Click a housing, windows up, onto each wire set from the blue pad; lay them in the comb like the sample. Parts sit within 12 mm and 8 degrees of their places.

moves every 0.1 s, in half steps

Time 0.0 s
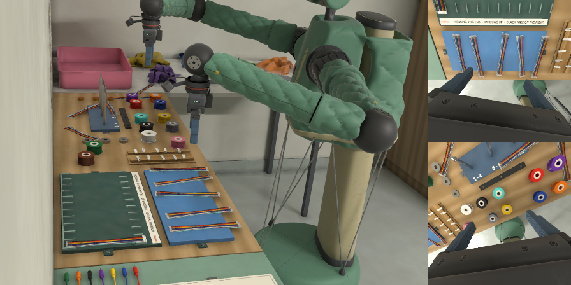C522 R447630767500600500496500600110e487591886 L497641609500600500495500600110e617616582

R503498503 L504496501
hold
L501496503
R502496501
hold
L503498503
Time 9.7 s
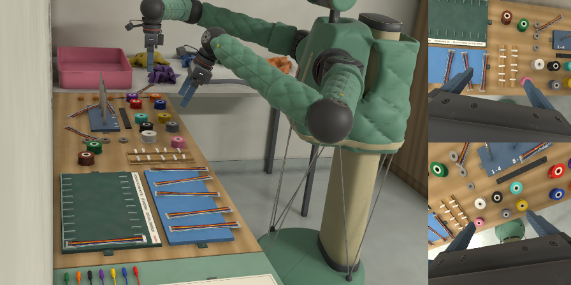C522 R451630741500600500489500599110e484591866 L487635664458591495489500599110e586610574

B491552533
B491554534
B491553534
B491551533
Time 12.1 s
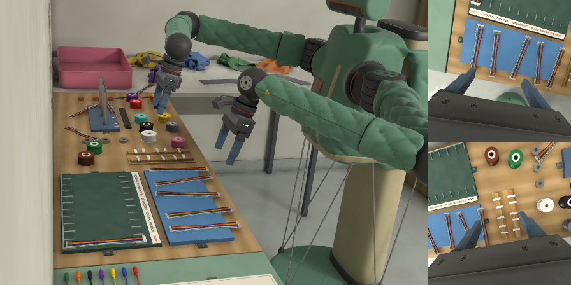C522 R464648674471595491471500596072e482597805 L519651593473596493473500596089e639613531

R480566490488498535500 L513564449504500482500
R480568490488498535490 L511566448504500482481
R479568489488496538500 L511566448504500482500
R479568492490496536490 L512564446504500482489e500506500
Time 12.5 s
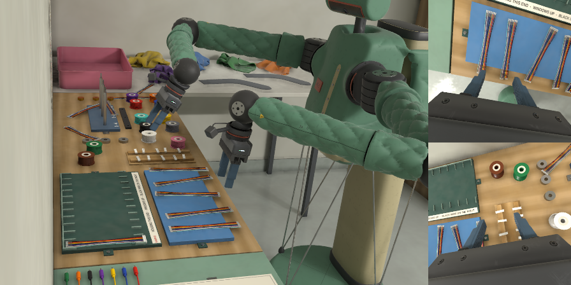C522 R459662671448584483469500595052e481604806 L521665582486599497473499596050e643616531

R479566492488496535500 L512562446504500482500e497508501
R481564493488498535493 L511560448503500483494
R481558493489498533500 L510554457502500485500
R486550492490498527500 L509544466503500488500
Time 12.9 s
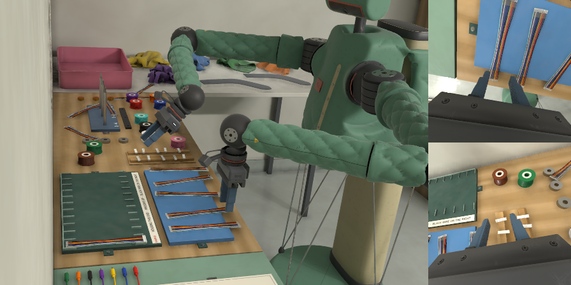C522 R455676669431568476467500595044e481613806 L523678572498600500473500596042e644618531

R493528496492498516500 L504522482
L503506495499500497500
hold
hold
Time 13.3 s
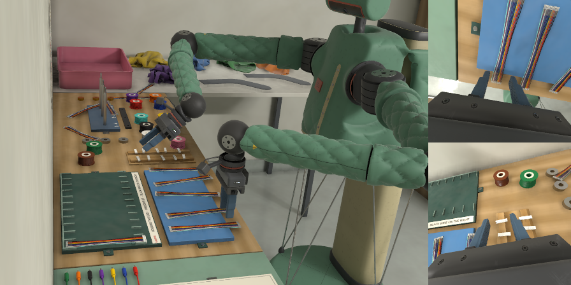C522 R455678668428564474467500594044e481617806 L524680570500600500473500596042e644619531

hold
hold
R501496503
R502494504
hold
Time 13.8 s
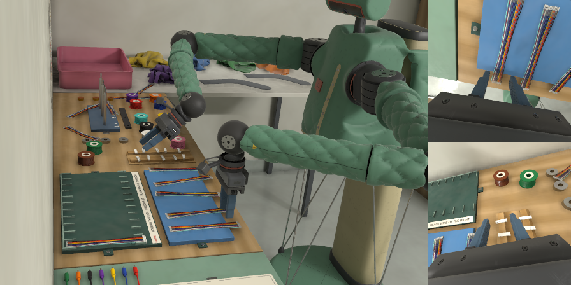C522 R455678669428564474467500594044e481617806 L524680570500600500473500596042e644619531

hold
L502496501
hold
R497508501 L502506501
R490526496 L502526501
R487538494502498501500 L502536501
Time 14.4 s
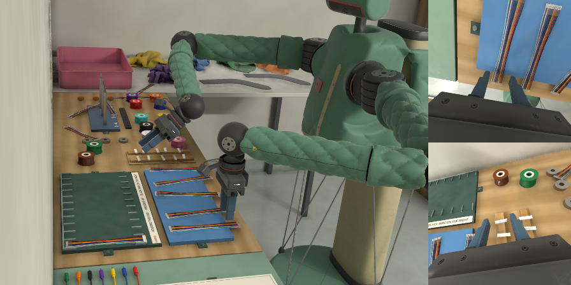C522 R454680668428564474467500594044e481618805 L524683570500600500473500596042e644619531

R487538494 L502534501
R489530498 L502526501
R494524501 L502520501
R497514501 L502512501
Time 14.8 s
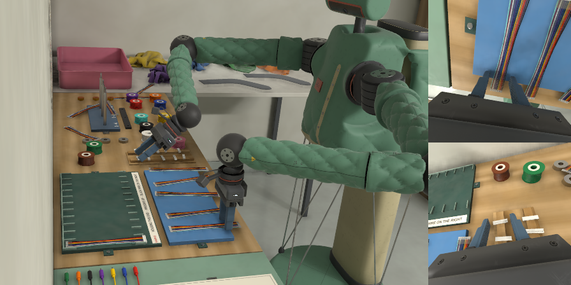C522 R451688667428564474466499594044e481622804 L524689570500600500473500596042e644621531

R499506502
hold
R501498503500500500460 L501498503500500500460
R502498501500500500460 L501498503500500500460
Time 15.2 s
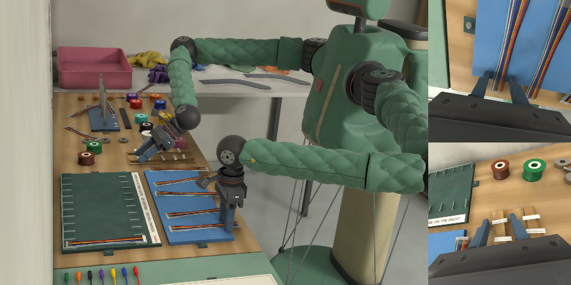C522 R451689667428564474466499594044e481622804 L524690570500600500473500596043e644621531

R502496501500500500460 L501498503500500500460
R501496503498500499468
L501498503500500500490
R501498503 L501498503500500500490
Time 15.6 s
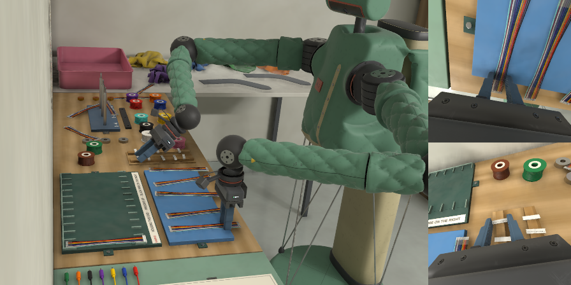C522 R451689667428565474466500594032e481623804 L524690570500600500473500596026e643621531

L502498501500500500490
hold
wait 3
R504464498 L494472501
R512436489 L488444500
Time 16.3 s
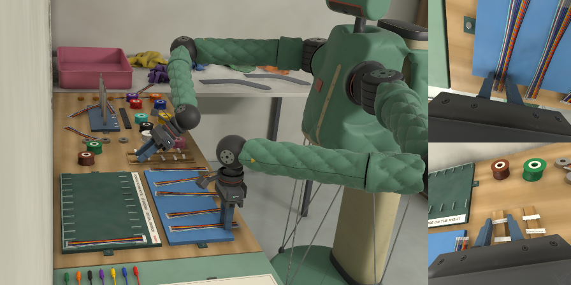C522 R451687667428565474466500594032e481622804 L524689570500600500473500596026e643621531

R534428460499502502500 L483422497e477484500
R560446429e489480411 L482420498
R576462408502504501500 L474424500
R579470403 L464430508
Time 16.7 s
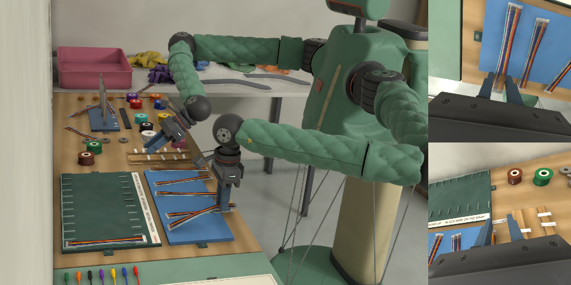C522 R461676654427564475467500595032e479616790 L519674569500600500473500596026e640618531

R579474403500502500500 L454444521
R578472405498502499500 L444456534
R579470403498504499500 L436472543
R579472406 L435484544
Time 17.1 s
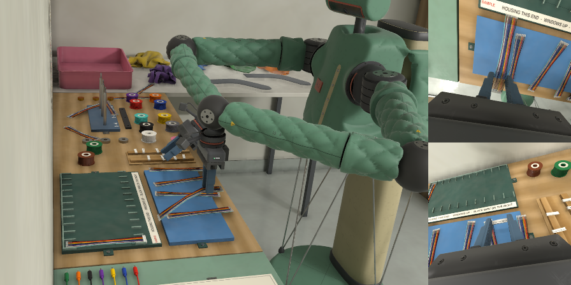C522 R477671634427565477470500595032e480615766 L508665574501600500473500596026e627617532

R582472402499502502500 L434486546e415500516
R582472402499502502500 L435486544
R581474404500504500500 L435486544
R578470405e542502375 L435488544
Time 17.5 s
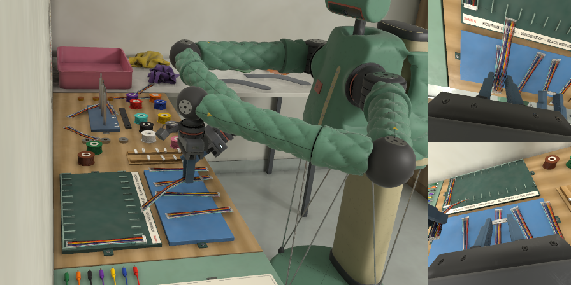C522 R493666613426564478472500596032e486613741 L494663582501600500473500596026e611617535

R569474408500502500500e542506390 L440490540499502502500
R553476418499502502500e542504401 L450490535
R518484441e530506436 L472492523
R486490458
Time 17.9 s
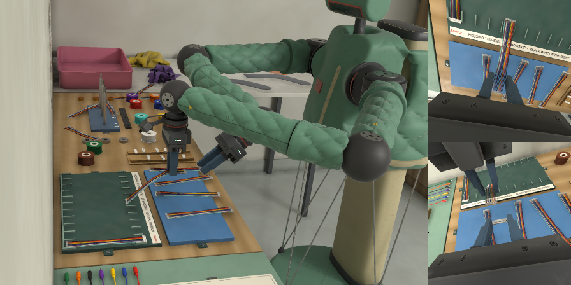C522 R504662596426564480473499596032e493613722 L484662589500600500474500597026e599616539

R460492477
R459496486
R473496495
hold
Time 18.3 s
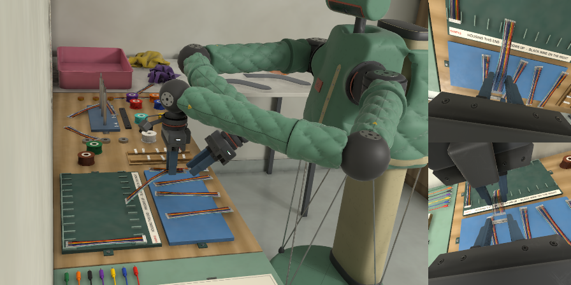C522 R496661592426564480473500596032e494612721 L484662589500600500474500597026e599615539

R501496503 L502496501
hold
hold
hold
R496498502503502499500
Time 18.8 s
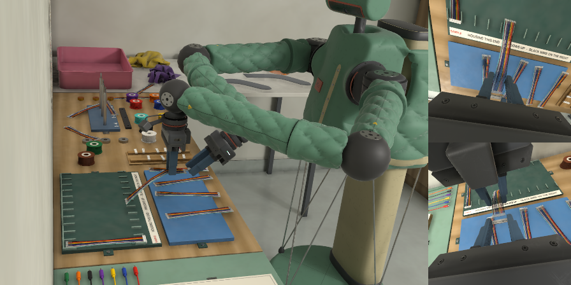C522 R496661592426564479473500596032e494612722 L484662589500600500474500597026e599615539

R491498499
R491496499
R494496501
R496496502
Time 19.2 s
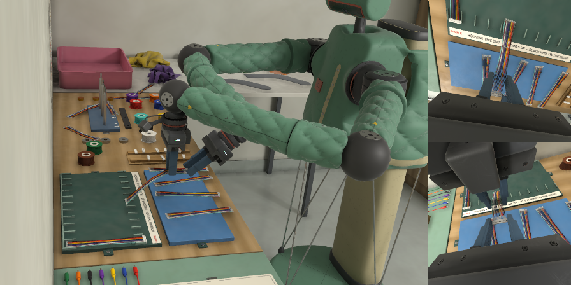C522 R494662592426564481474499597032e494612721 L484662589500600500474500597026e599615539

hold
R500496500
hold
R500496500
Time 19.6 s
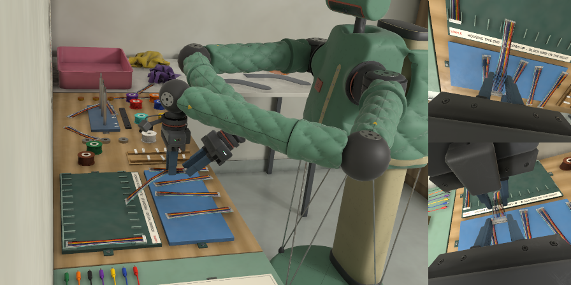C522 R494661592426564481474499597032e494612721 L484662589500600500474500597026e599615539

R500498500
R502498501
hold
R502498504
hold
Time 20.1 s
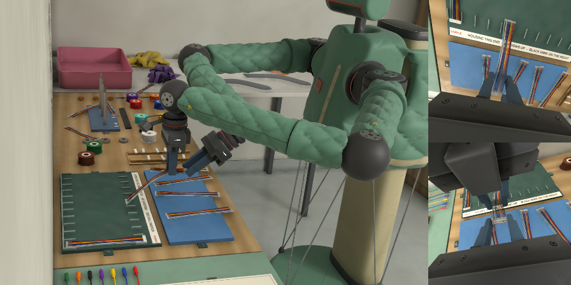C522 R494662591426564481474499597032e494612721 L484662589500600500474500597026e599615539

R500498504
hold
R501496503
R502494501
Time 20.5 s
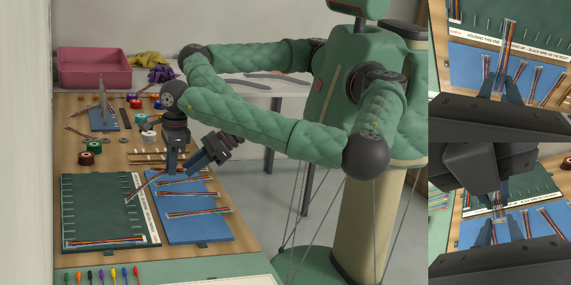C522 R493662592426564481474499597032e494612721 L484662589500600500474500597026e599615539

hold
hold
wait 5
R496496502
R493496500
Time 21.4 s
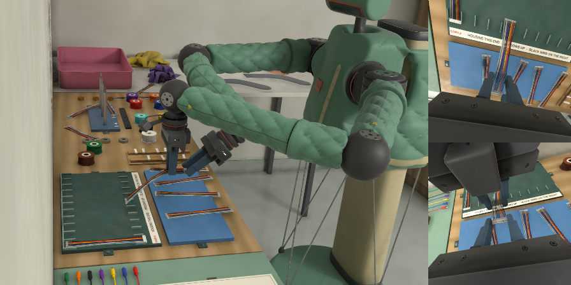C522 R493662591426564481474499597032e494612721 L484662589500600500474500597026e599615539

R490496501
R490496501
R487496499
R484496499
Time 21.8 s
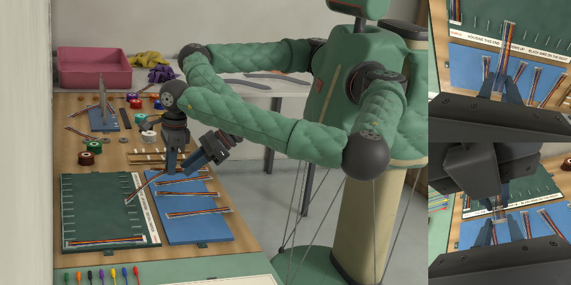C522 R492661591426565481474499597032e494611721 L483662589499600499474500597026e599615539

R484496499
R486498500
R490498501
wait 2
R499496502
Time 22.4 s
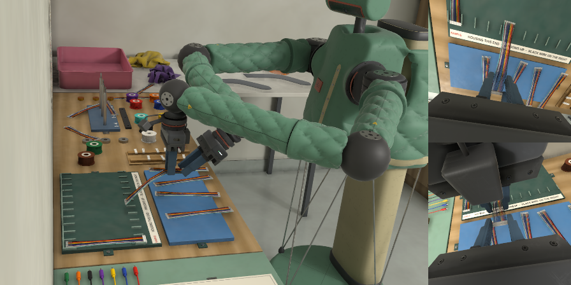C522 R491661591426565481474499596032e494611721 L483662589498600499474500597026e599615539

R507496504501500503510e505518491
R507498504501500503507e504514490
Re504512493
hold
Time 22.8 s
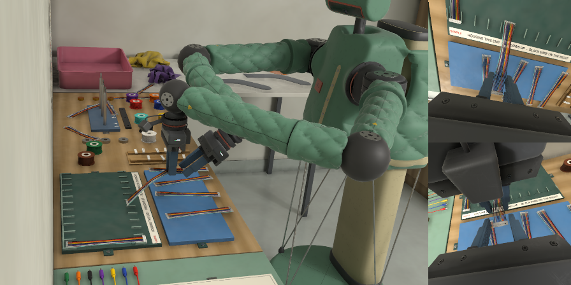C522 R491661591426564481474498597039e494612721 L484662589500600500474500597026e599616539

hold
R513500506
R523504509
R527506510
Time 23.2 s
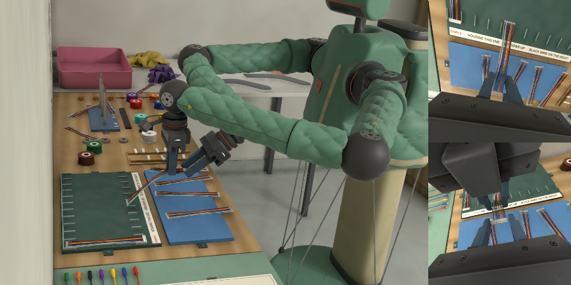C522 R493662592426564481474498597039e494612721 L484662589500600500474500597026e599615539

R525504509
R517502506
R510500504
hold
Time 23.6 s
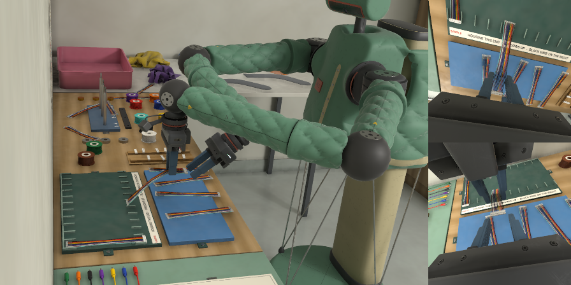C522 R497663593426564481474498597039e494613721 L484662589500600500474500597026e599615539

R502496504500500500477
hold
hold
hold
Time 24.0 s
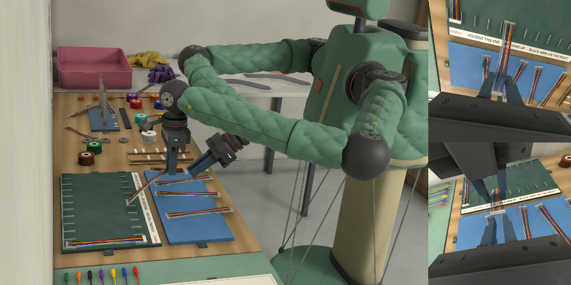C522 R497663593426564481474498596016e494613721 L484662589500600500474500597026e599615539

hold
R497496501
R491496499
R487498499
R487498499
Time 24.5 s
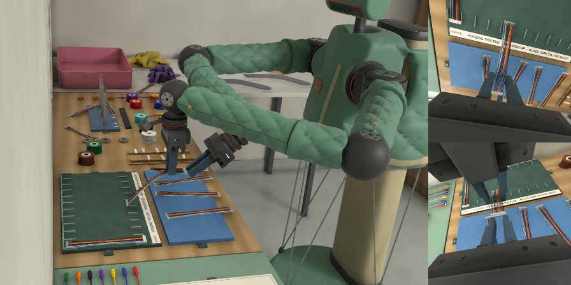C522 R496663592426564481474498596016e494613721 L484662589499600500474500597026e599615539

R487496499
R484496499
R484496499
hold
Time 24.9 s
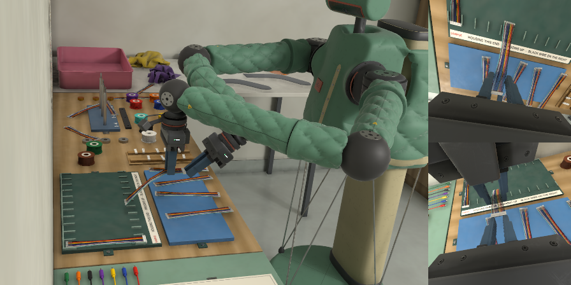C522 R495663592426565481474498596016e494612721 L483662589498600499474500597026e599615539

R486498500
R487498502
R495498504
R503498507
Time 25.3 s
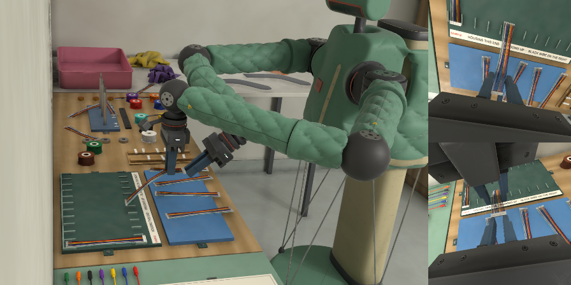C522 R495663592426565481474498596016e494612721 L483662589499600499474500597026e599615539

R510498506
R516498508
hold
R507496504
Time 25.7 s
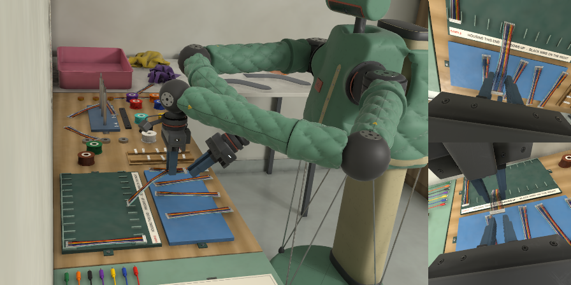C522 R497663593426564481474498596016e494612721 L484662589500600500474500597026e599615539

hold
hold
R506502520502500489500e494526513 L482496480
R506508544504502479505 L464496452e475516510
R487516567508502465500 L452498426500498500500e475518510
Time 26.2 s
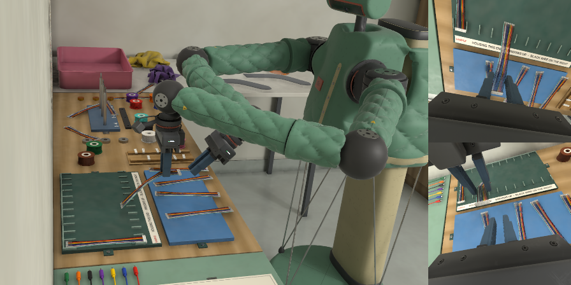C522 R498665598432572483474499597016e492615725 L479662583500600500474500597026e598615540

R469522577512502454508 L453504412e475518510
R457516581513502449500 L451494404e475498510
R457518584513502449503 L453498405
R457520584514502447500 L445498407
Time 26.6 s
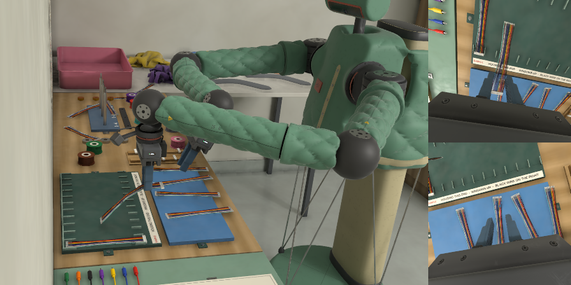C522 R489670615462592491475499597027e486623741 L469663563500600501474500596026e594616541

R458516582514500447503 L437500419
R457516584512502446500 L429506440
R456514586512502446504 L431516464
R459514585514502447500 L461532487e447516528
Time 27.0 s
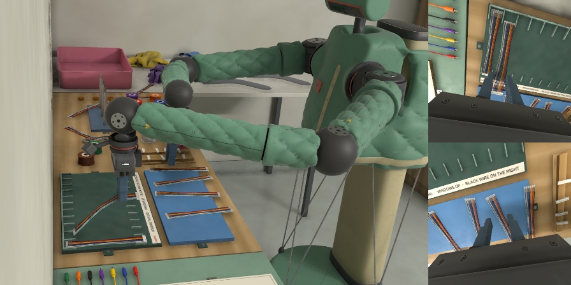C522 R479674631499600500475499597034e483631756 L455666551500600501473500596026e583617547

R460512583513500449503 L497548501e484524511
R460510583513502449500e495502535 L523554505e501526498
R460508583513502449503e491474530 L529554511
R458506582513502449500e491464518 L524554510
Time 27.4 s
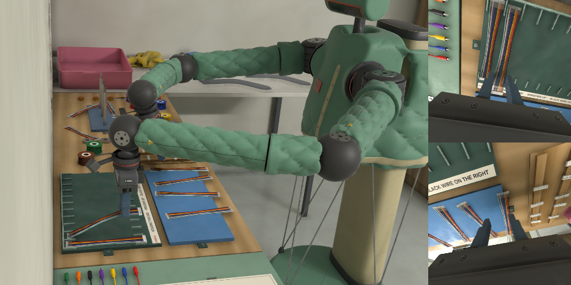C522 R471676648534593509476499597040e481631766 L458677552500600500474500596026e585620545

R456506583512502446503e494462510 L516554508
R457506581512502446500e497462498 L507548504
R456506583513502449500e499466490 L503542502
R463502571510500457500e500472477 L501520503
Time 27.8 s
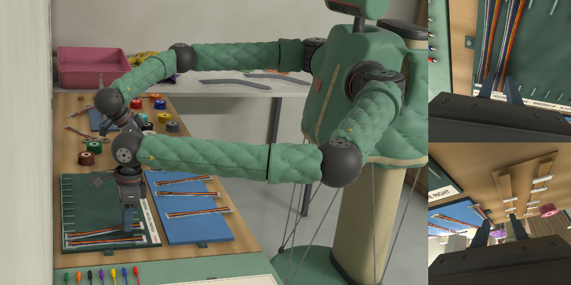C522 R461678665566574516477499597043e480622770 L459687552500600500474500596026e587624545

R471500558508500465500e502482471
R484496533505500480500e502496466 L503496502500498500500
R494496513503500492503e505504473
L502494504500500500500
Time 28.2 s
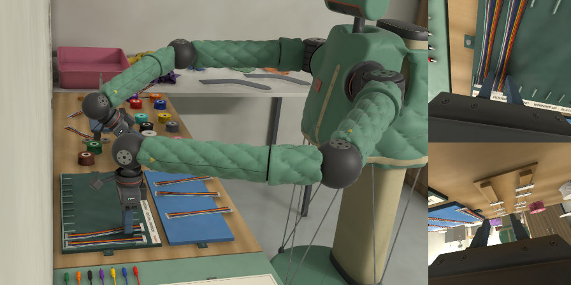C522 R458678670575564518477500597045e480618769 L460688552500600500473500596026e587625545

hold
hold
hold
hold
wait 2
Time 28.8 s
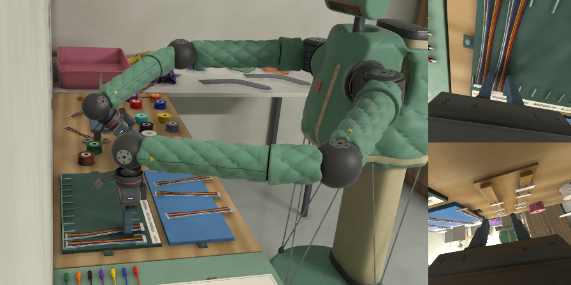C522 R458678670575564518477500597046e480618769 L460688553500600500473500596026e587624545

L503494499
hold
hold
hold
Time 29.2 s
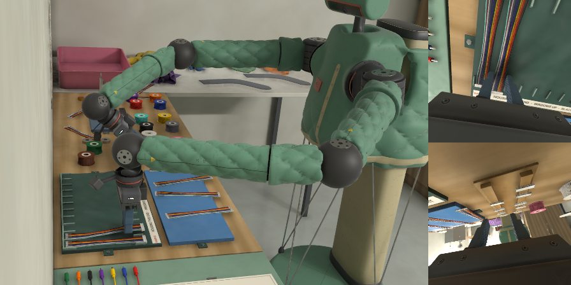C522 R458678670575564518477500597046e480618769 L460688552500600500473500596026e587624545

L501504506497500512500
L503510507492500524500
R503496502 L504508505495500520500
L503498502498500511510
